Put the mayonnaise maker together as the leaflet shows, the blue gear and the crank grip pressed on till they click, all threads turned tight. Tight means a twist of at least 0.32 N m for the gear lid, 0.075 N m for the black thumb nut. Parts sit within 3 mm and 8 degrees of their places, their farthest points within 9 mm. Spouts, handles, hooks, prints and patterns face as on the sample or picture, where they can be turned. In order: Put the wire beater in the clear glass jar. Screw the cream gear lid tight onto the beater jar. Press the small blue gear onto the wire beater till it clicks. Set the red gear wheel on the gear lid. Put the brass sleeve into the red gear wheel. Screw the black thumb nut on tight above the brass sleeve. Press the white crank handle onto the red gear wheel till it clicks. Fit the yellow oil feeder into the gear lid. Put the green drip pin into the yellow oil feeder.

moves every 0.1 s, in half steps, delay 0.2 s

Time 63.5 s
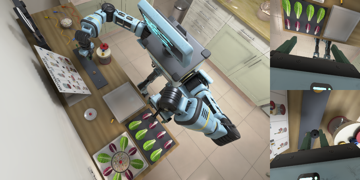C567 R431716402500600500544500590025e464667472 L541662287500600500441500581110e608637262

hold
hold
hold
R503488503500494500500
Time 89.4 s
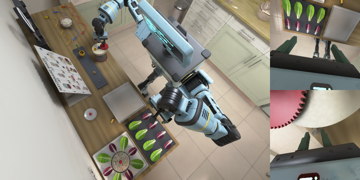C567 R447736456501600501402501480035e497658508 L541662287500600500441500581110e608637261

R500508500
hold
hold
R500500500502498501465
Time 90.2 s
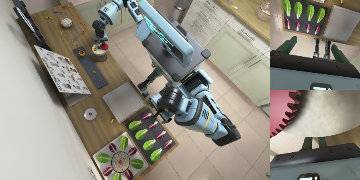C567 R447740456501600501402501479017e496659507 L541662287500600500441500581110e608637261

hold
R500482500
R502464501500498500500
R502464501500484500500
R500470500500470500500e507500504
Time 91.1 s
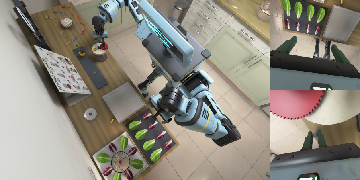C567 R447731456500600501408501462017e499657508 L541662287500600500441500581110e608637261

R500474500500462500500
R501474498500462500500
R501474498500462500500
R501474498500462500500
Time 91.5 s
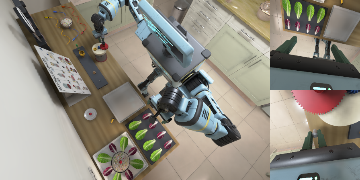C567 R447726455500600501423501436017e500656509 L541662287500600500441500581110e608637261

R501474498500462500500
R503476497500462500500
R501476496500462500500
R501474496500460500500e499510502
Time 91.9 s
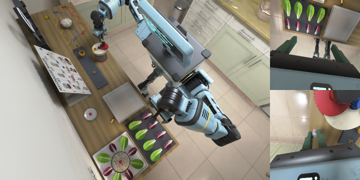C567 R447720455500600501445501416017e500656509 L541662287500600500441500581110e608637261

R502474494500462500500
R502474494500462500500
R502476494500462500500
R503476492500462500500
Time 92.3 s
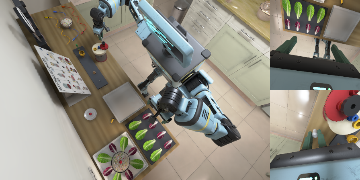C567 R447714454500600501472501404017e501657509 L541662287500600500441500581110e608637261

R503474492500462500500
R504476493500462500500
R504476493500462500500
R503476491500462500500
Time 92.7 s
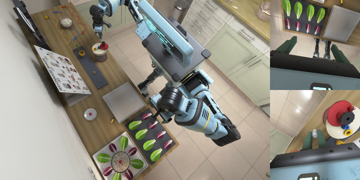C567 R447709453499600501497501400017e500657509 L541662287500600500441500581110e608637261

R504478489500462500500
R506478489500460500500
R506478489500460500500
R504478487500462500500
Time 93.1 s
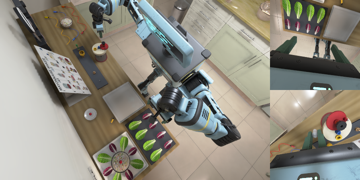C567 R448704451499600501530501404017e498659508 L541662287500600500441500581110e608637261

R504480487501462498500
R507480485501462498500
R508480484500462500500
R508482484500462500500
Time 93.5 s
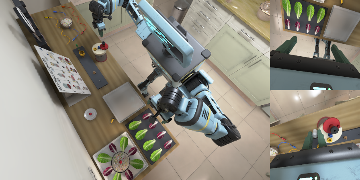C567 R449699448499600501554501416017e495662507 L541662287500600500441500581110e608637261

R508484482500462500500
R507486479500462500500
R507488479500462500500
R509490480500464500500
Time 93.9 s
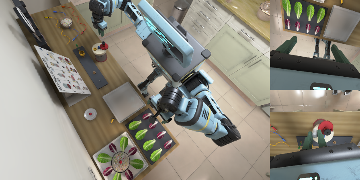C567 R451695445500600501576501435017e490666505 L541662287500600500441500581110e608637261

R507494485498474499500
R503498492498486499500
R502500494500492500500e497502497
R502500494500492500500e497500497
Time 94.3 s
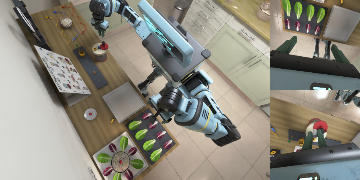C567 R453692440500600500591500460017e485672501 L541662287500600500441500581110e608637261

R502498494500492500500e496504494
R502498494500492500500e492508493
R502498494500492500500e494504494
R502500494500492500500e500490500 Le499500502
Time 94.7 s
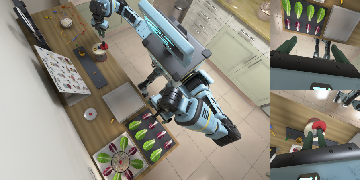C567 R453692439500600500594500466017e484672500 L541662287500600500441500581110e608636261

R504498495500490500500e499494497
R506498489500478500500e492500491
R509500480500468500500e491492490 Le499500502
R508500475500464500500e491490489
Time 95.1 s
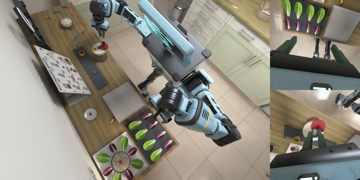C567 R453692438500600500596500472017e483672500 L541662287500600500441500581110e608636261

R512502472500456500500e489490488 Le499500502
R510506476500458500500
R510508478500462500500
R509512480500462500500
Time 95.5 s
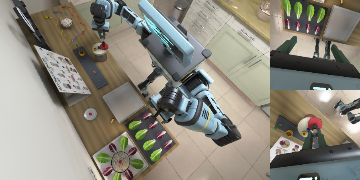C567 R455692433500600500600500498017e481671497 L541662287500600500441500581110e608636261

R506516481500462500500
R505518485500462500500
R504518489500464500500
R503514492500478500500
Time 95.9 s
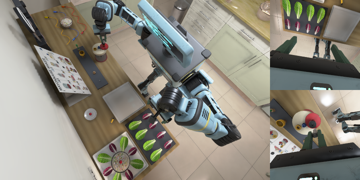C567 R457695428500600500596500528017e479671495 L541662287500600500441500581110e608636262

hold
hold
hold
R499508502
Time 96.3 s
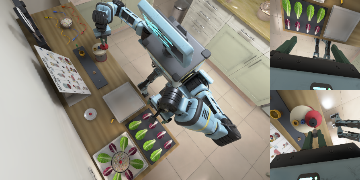C567 R458698427501600500590499544017e478672495 L541662287500600500441500581110e608636262

R499516502
R500512500
hold
hold
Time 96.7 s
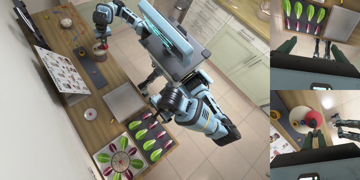C567 R458700427500600500590499543017e479672495 L541662287500600500441500581110e608636262

R500508500500498500500
R500516500
R500520500
R500520500
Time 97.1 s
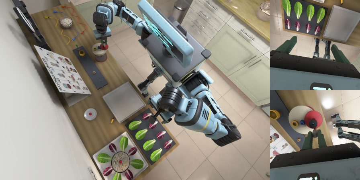C567 R458701427500600500590499544017e479672496 L541662287500600500441500581110e608636262

R500516500
R500510500
hold
hold
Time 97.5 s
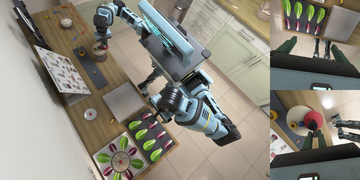C567 R458705427500600500590499544017e480673497 L541662287500600500441500581110e608636262

hold
R498500499500504500500
R496502499500510500500
R499514497506508502500
R501528496511502504500
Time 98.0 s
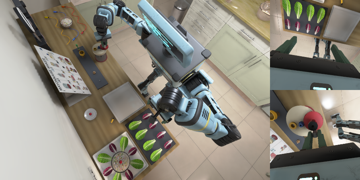C567 R458705427500600500590499543017e480673497 L541662287500600500441500581110e608636262

R501534496511500504500
R501542498508500503500
R500542500
hold
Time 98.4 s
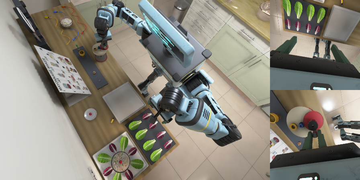C567 R458706426497600506592500540017e478673494 L542662287499600500441500581110e608636262

hold
hold
R499514502494500494500
R497504503486500491500
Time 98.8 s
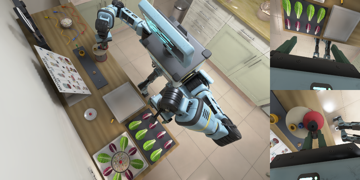C567 R458708426496600507592501540017e478673494 L542662287500600500441500581110e608636261

R499496504488500492500
R499492502
hold
hold
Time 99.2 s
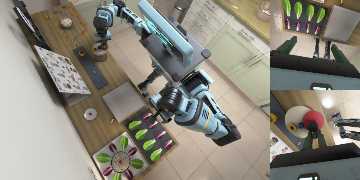C567 R458707427501600500592499539017e480673497 L541662287500600500441500581110e608637262

hold
R499502502
R499506502500500500515
hold
hold
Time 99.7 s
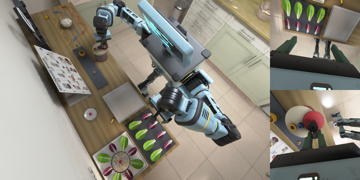C567 R457707426501600500592499540017e480673497 L541662287500600500441500581110e608636262

hold
hold
R503492499
R503480499
R500462500
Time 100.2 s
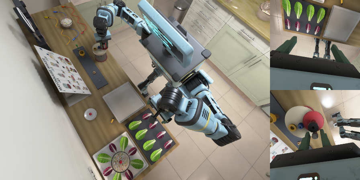C567 R457708427501600500592499539032e481673497 L541662287500600500441500581110e608636262

R496448501500496500500
R475452500500484500500
R450468498500472500500
R432496496502466501500e481496477 Le502500501
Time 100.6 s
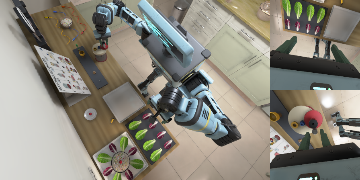C567 R457700427501600500591499540032e479672495 L541662287500600500441500581110e608636262

R423520495502464501526
R425532496500466500500
R427538496499466502500
R427540496499464502500
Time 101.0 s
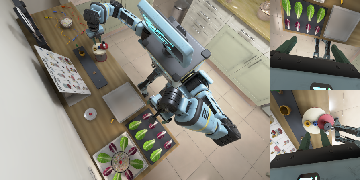C567 R446697426501600500581499558032e474672490 L541663287500600500441500581110e608636262

R429544497499464502500
R429548497501464503500
R431548498501466503500
R434550497499466502500
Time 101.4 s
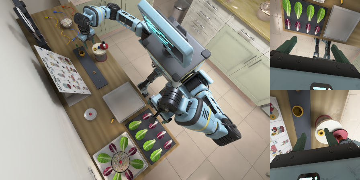C567 R428706425501600500560499580058e470674485 L541662287500600500441500581110e608636262

R440550497499466502500
R448550497502470501500
R460544499502476501500
R477532499499482502500
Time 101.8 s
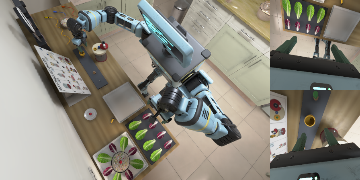C567 R414717425501600500538499593058e466677478 L541662287500600500441500581110e608636262

R487520500499488502500
R496508501
hold
hold
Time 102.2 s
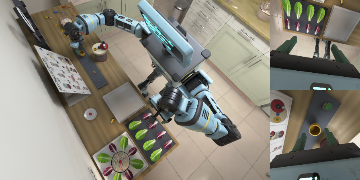C567 R408724425501600501524499597058e465679475 L541662287500600500441500581110e608636262

R500510500500500500500
R500522500500498500500
R500526500
R500526500
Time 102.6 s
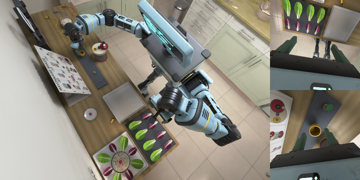C567 R408725425500600501523499597058e465679475 L541662287500600500441500581110e608636262

R500522500
R500514500
R500506500
hold
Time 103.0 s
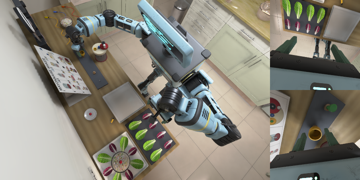C567 R408731425500600501523499597058e465681475 L541662287500600500441500581110e608636262

hold
R500500500500500500460
R500500500500500500460
R500500500500500500460
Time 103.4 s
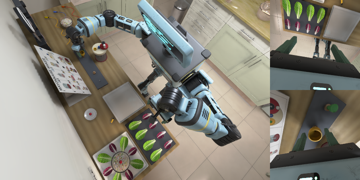C567 R408732425500600501523499597058e465681475 L541662287500600500441500581110e608636262

R500500500500500500460
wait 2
R500476500
R504452501e499478502
R515434501500492500500
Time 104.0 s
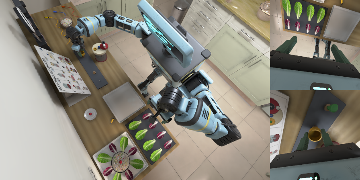C567 R408732425500600501523499597040e465681475 L541662287500600500441500581110e608636262

R529428501500484500500
R547424499498480499500
R563424500501478498500
R573428502501478498500
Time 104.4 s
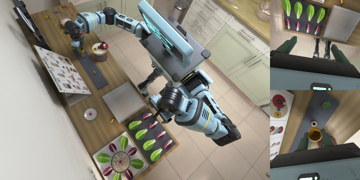C567 R411719425500600501517499599040e466676477 L541662287500600500441500581110e608636262

R580434502501478498500
R580452502501478498500
R573472502501482498500
R551496500499488497500
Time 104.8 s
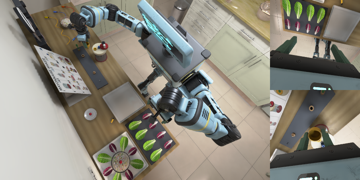C567 R424704425500600501503499600040e469673483 L541662287500600500441500581110e608636262

R525512500499492497500
R506514500
R501506498500498500500
hold
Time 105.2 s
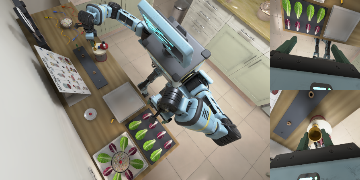C567 R437700425501600501490499599040e472673487 L541662287500600500441500581110e608636262

hold
R502510501
R502522501501498498500
R500528500
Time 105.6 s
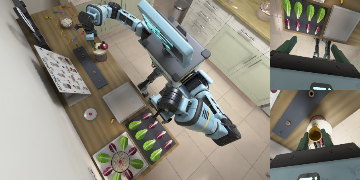C567 R437701425501600501489499599040e472673488 L541662287500600500441500581110e608636262

R500528500
R500528500
R497514501
R500506500
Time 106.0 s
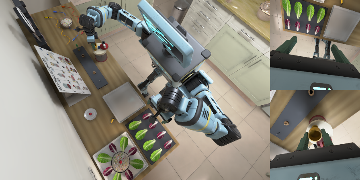C567 R438707425502600501488499599040e473674488 L541662287500600500441500581110e608636262

hold
hold
R500502500500500500515
hold
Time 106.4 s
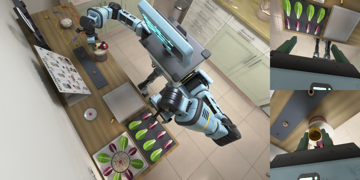C567 R438708425501600501488499599040e473674489 L541662287500600500441500581110e608636262

hold
hold
R500496500
R500476500
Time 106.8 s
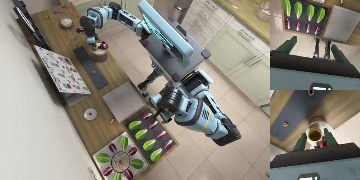C567 R438709425501600501488499599055e473674489 L541662287500600500441500581110e608636262

R495458503
R464462513
R430478525e487490483
R409502532e487494481
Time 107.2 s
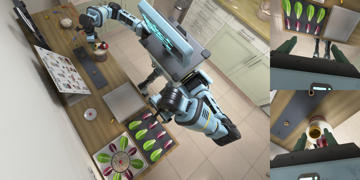C567 R438705425501600501488499599055e473674488 L541662287500600500441500581110e608636262

R403524537499502502475
R406540534
R406548534
R409554532501500503500
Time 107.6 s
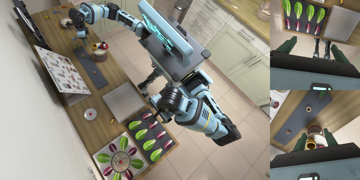C567 R420703432502600501489500599051e470673484 L541662287500600500441500581110e608636262

R418556529
R442550521
R466538512
R485522506
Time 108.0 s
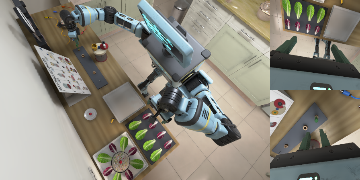C567 R400714439501600501489499599030e465675476 L541662287500600500441500581110e608636262

hold
hold
hold
R500512500
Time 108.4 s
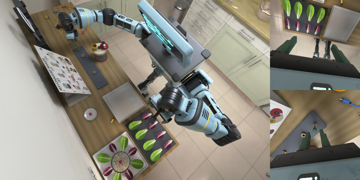C567 R396719441501600501489499599030e464676474 L541662287500600500441500581110e608636262

R499522497500498500500
R499526497
R498526499
R500522500
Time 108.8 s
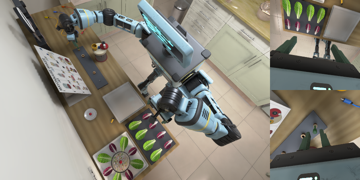C567 R396723440501600501488499599030e464677474 L541662287500600500441500581110e608636262

R500516500
hold
hold
R500500500500500500470
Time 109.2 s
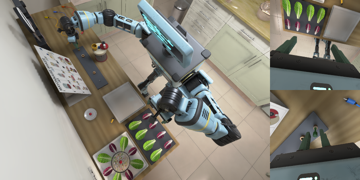C567 R396727440501600501488499599030e464679474 L541662287500600500441500581110e608636262

hold
hold
hold
hold
hold
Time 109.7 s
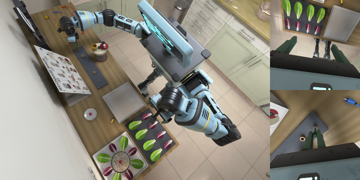C567 R396727440501600501488499599013e464679474 L541662287500600500441500581110e608636262

R500492500
R500482500
R500466500
R505450497
R524430491
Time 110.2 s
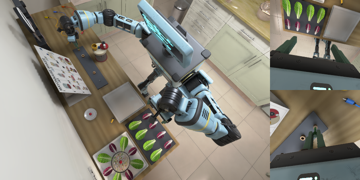C567 R396725440501600501488499599012e464678474 L541662287500600500441500581110e608636262

R543416485
R562418479
R574422474499500502500
R581428473e516480529
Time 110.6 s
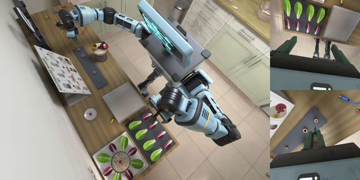C567 R400711438500600501488499599012e465674476 L541662287500600500441500581110e608636262

R584434471e514482522
R587440468501502498500e513474517 Le500500500
R587448468e516466516
R579462472e514472515
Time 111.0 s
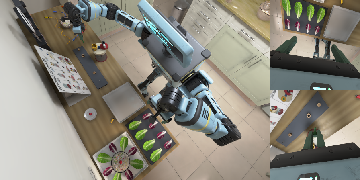C567 R417694432498600501488499599012e468670482 L541662287500600500441500581110e608636262

R567480476e511482512
R543500485
R522512493498500499500
R508512496
